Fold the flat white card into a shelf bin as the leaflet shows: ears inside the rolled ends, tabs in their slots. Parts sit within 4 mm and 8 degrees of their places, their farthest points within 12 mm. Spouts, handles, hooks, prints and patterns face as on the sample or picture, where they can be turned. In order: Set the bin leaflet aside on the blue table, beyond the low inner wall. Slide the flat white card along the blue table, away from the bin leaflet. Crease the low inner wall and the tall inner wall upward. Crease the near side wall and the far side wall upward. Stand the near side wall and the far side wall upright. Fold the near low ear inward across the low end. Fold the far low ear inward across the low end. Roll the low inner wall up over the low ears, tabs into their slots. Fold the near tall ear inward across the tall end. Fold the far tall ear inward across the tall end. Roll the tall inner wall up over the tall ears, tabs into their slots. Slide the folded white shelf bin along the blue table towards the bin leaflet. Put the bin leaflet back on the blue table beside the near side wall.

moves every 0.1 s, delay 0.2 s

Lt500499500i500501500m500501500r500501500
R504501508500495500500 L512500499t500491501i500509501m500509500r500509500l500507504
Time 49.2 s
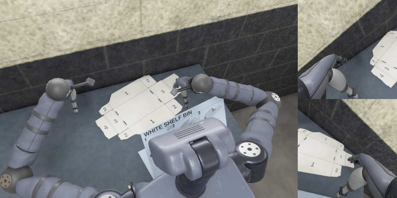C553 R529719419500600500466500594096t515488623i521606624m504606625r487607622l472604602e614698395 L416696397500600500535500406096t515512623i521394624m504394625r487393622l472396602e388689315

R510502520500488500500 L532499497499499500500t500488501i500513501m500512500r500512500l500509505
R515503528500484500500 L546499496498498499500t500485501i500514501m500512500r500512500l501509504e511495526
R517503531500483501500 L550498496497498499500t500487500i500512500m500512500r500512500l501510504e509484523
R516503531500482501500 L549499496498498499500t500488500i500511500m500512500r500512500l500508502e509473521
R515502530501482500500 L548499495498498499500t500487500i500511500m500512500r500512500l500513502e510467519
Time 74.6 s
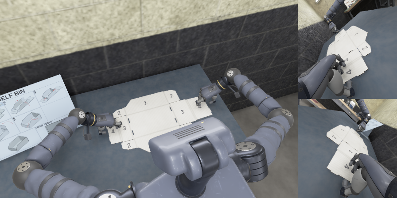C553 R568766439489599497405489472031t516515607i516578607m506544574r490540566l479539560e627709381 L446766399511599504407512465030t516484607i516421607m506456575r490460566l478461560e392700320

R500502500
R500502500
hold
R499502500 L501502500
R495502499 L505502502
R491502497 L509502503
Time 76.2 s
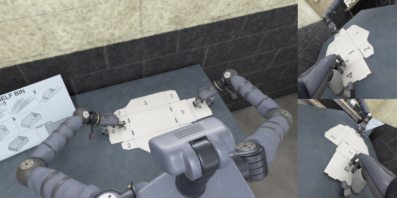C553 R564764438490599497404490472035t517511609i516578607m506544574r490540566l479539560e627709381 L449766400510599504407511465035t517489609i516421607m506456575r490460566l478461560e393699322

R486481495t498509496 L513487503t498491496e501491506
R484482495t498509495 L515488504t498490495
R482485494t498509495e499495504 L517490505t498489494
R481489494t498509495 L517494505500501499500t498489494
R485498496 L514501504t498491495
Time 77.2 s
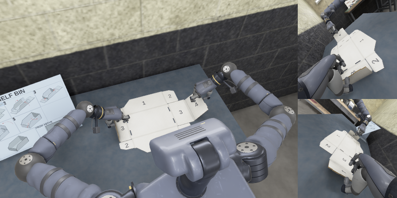C553 R560753437490599497405489472024t515522604i516578607m506544574r490540566l479539560e627706382 L454756402510599505407511465020t514474602i516421607m506456575r490460566l478461560e393695324

R515508506t501495502 L485510496t502509503
R510497505500501500500 L491494496500499499500t501506502
R497492506501507498500 L510490491501494499500
R483493508501513496500 L530493487501489499500e495490492
R476496510501516494500 L540497486501486498500t500501500e496489495
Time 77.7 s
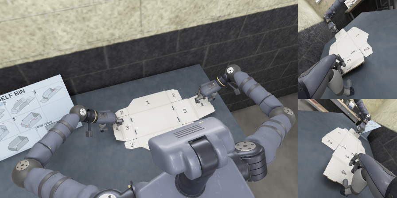C553 R566757440489599497404489473030t516516607i516578607m506544574r490540566l479539560e628706381 L448759399511599504408512463029t516483607i516421607m506456575r490460566l478461560e391696319

R476497511501517494500 L540497487501484498500e498487500
R476497509500516495500 L538497487501485498500e501486506
R477496508500516496500 L537496487501486498500e502492507
R478497507500516496500 L536498487501485498500e504506507
R477498507500515496500 L535499488501485498500e507521507
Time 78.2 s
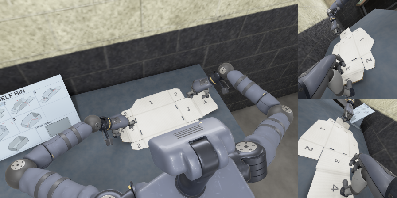C553 R554755445499600499400499502030t516516607i516578607m506544574r490540566l479539560e625706384 L468757392512599509420515442030t516484607i516421607m506456575r490460566l478461560e391690320

R476498507500516496500 L535498490501484499500e509531508
R474498507499517496500 L534498491501483499500e514534512
R473498507499517497500 L534498492501482499500
R473498506499517497500 L533498493501482499500
R473498506499518497500 L532499494501482500500
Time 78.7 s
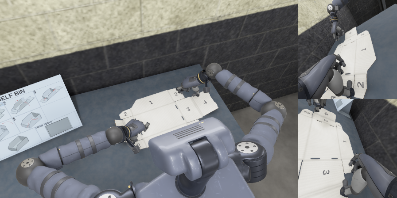C553 R542754448506600497405507531030t516516607i516578607m506544574r490540566l479539560e618706390 L487756386511599514440517422030t516484607i516421607m506456575r490460566l478461560e396705326

R473498506499518498500 L531499494501483500500
R472498506499518498500 L529499495501483500500
R472499505499518498500 L527500496501483500500
R472499505499518499500 L526500497500483500500e542521525
R472499505499518499500 L524500499500483501500e544518523
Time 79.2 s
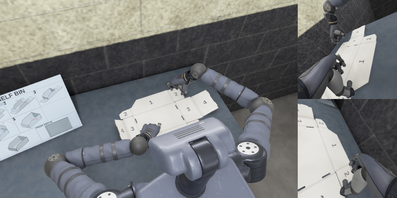C553 R527753451509599493420512559030t516516607i516578607m506544574r490540566l479539560e606708396 L503755384506598518468519407030t516484607i516421607m506456575r490460566l478461560e414721338

R472500505499517499500 L523501500500483501500e545516520
R471500504500517499500 L522501501500483500500
R471501504500518499500 L520504502499483500500
R471504504500518500500e469501508 L518510502498483500500
R472515504500517500500e469504505 L516515502496483500500
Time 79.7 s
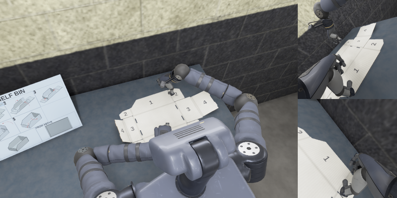C553 R512753454508599489444514581030t516516607i516578607m506544574r490540566l479539560e591709402 L515756384501598519498519402030t516484607i516421607m506456575r490460566l478461560e437730348

R472529503500517500500 L515519503495484500500
R479530501500513500500 L511516503496488500500
R490516500501506500500 L505509501498494500500
R498503500
hold
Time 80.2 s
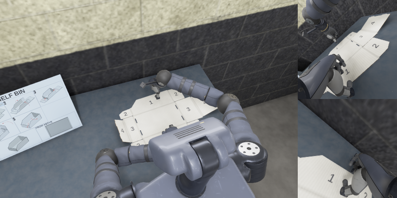C553 R499763455505599486468515594030t516516607i516578607m506544574r490540566l479539560e577713402 L522763385497599512524512404030t516484607i516421607m506456575r490460566l478461560e451736348

hold
hold
R508501502500498500500 L513501504500498500500
R515502503500496500500 L525502507500496500500
R517502503500495500500 L529502507500495500500e532498506
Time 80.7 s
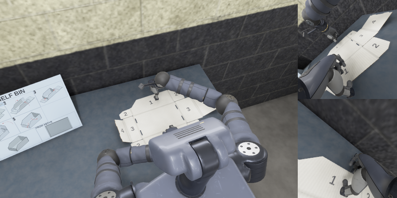C553 R499763455505599487468514594030t516516607i516578607m506544574r490540566l479539560e578713402 L523764385497599511525512404030t516484607i516421607m506456575r490460566l478461560e453736348

R514503503500496500500 L521502506
R507505501 L501501501501500500500
R501507500 L486501496501502500500
R498508499 L495503499500500500500
R500507499 L513506503500498500500
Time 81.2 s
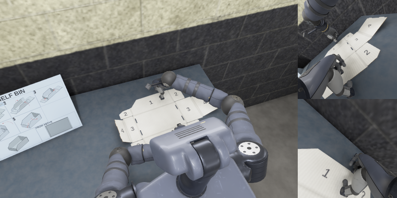C553 R506765457505599487462514592030t516516607i516578607m506544574r490540566l479539560e583714401 L531765387496599512529512405030t516484607i516421607m506456575r490460566l478461560e460736349

R503504497 L516507504500498500500
R504502495 L507507502
R503502493 L498505503
R502502492 L496503506
R502502493i500500501 L496503508
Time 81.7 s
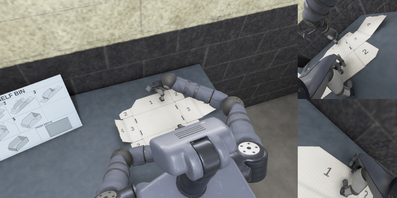C553 R506767455505599488463513592030t516516607i516578607m506544574r490540566l479539560e585715400 L534767388496599512531512406030t516484607i516421607m506456575r490460566l478461560e464737349

R503502494499500500500 L496503508
R503501495 L496503508
R503502495 L495503509
R502501496i500495500 L495503509
R501500497i501492500 L495502508
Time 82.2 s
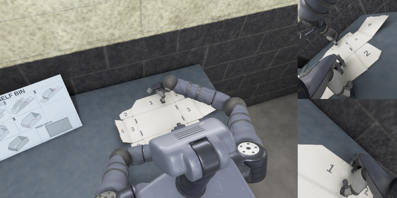C553 R507767452505599488463513592033t516516607i515584608m506544574r490540566l479539560e587715400 L533767391497599511531512405032t516486607i516421607m506456575r490460566l478461560e463736349

R501498497i501489499 L495501507t500496499
R501497496i502486498 L495499507
R501494495i502484497 L495497507t499495499
R501492495i502482496 L496495507t498494498e497494505
R502491494i502480495 L496492506t497493497
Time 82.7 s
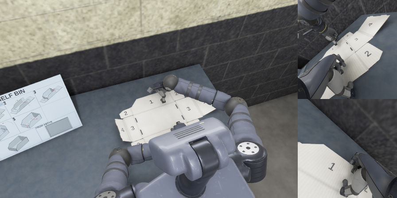C553 R508765452505599488463513592035t516516607i515589610m506544574r490540566l479539560e588714400 L532767392496599511530511405034t518488609i516421607m506456575r490460566l478461560e463736350

R502490493i502478494 L496489506t497492496
R502488492i503477494e505492502 L495488507t496491495
R502488491i504475493 L494487508t496490494
R502493491i504474492 L494490508t496489494
Ri504475492 Lt496490494
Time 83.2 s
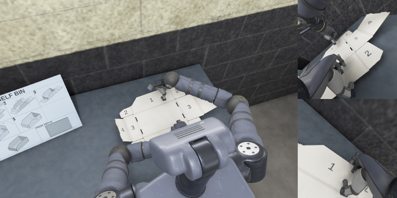C553 R508758451505599488463513592035t516516607i515587609m506544574r490540566l479539560e589711401 L532763393496599511530511405035t517489610i516421607m506456575r490460566l478461560e463733352

Ri504476492 Lt496491494
Lt496491493
Ri503479495
Ri502482497
Ri502484499
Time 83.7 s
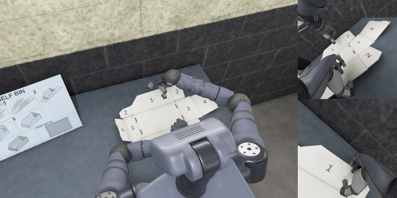C553 R508754451504599489463511592029t516516607i517576603m506544574r490540566l479539560e589710402 L532761392497599511530511405030t516484608i516421607m506456575r490460566l478461560e463733352

Ri501486500 Lt497494494
Ri501487502 Lt497495495
Ri501489503 L494498510
R501514493i500490504 L493492513e496492506
R502512493i501489503 L492487516t497496496e494484512
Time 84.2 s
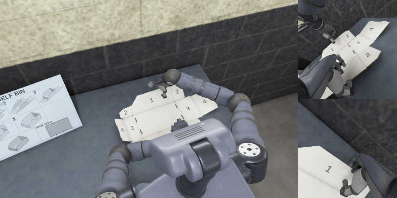C553 R508754451504599489463511592028t516516607i517574604m506544574r490540566l479539560e589710402 L532760392497599511530512405029t516483606i516421607m506456575r490460566l478461560e463733352

R504505490i501488501 L491485519e492478515
R506498486 L490485522t497497496e490475516
R507495483i502484497 L489486524e489474515
R507499485i502483496 L487489526t498498497e487472514
Ri502483495 L485492530e485469514
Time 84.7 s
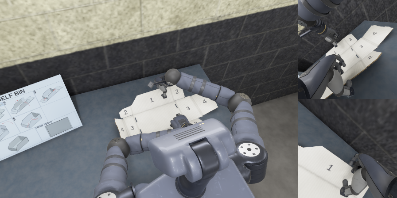C553 R509750449504599490463511592031t516516607i515581611m506544574r490540566l479539560e592709402 L531752397497599511530512405028t515482606i516421607m506456575r490460566l478461560e461722359

R501513497i502485496 L484496532t499501498e485468513
R499518502 L483501533t500503499e486471510
R498519503i501492500 L484505532t500505500e489479506
R498518501i500495502 L485509529t501507501e491490502
R498508503i499500501 L488511526t502508501
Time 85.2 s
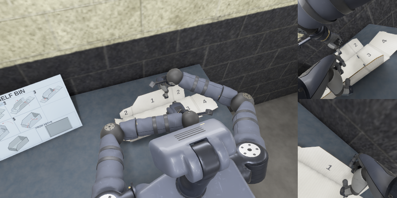C553 R510750448504599489463512592026t516516607i517570605m506544574r490540566l479539560e592709401 L525745410496599512531512406024t513478604i516421607m506456575r490460566l478461560e455706365

R499501502i499508502 L490510522t502508501
Ri499511501 L494507512t502507500
Ri499509501 L503502492
R499502502 L510499473
R498506506 L514502464t501504499e506506499
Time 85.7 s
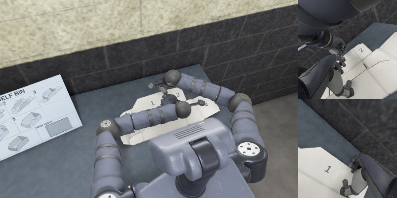C553 R509754448505599487463514592029t516516607i517575607m506544574r490540566l479539560e591710401 L520748421496599511531512406030t515484607i516421607m506456575r490460566l478461560e453706365

R496509512 L514508465500502500500e505508498
R493510518 L512512472500507500500e501509497
R491507520 L509514479501512501500t502503499e495512495
R492501518 L508514481501514501500
R494493514 L508510477500515500500
